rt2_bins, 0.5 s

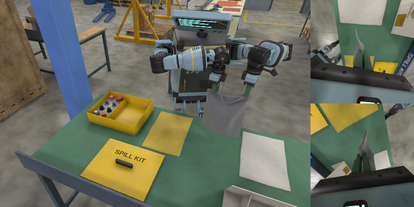R 406 -1 389, 0 0 -100, -81 59 1, 5. L 494 135 425, 0 -1 -100, 82 -57 0, 3. Base. Camera 1323 -366 996, -81 4 -59, 5 100 -1

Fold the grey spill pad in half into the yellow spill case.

0 111 152 162 127 128 113 246 121 145 160 128 128 111 255 128 128 128
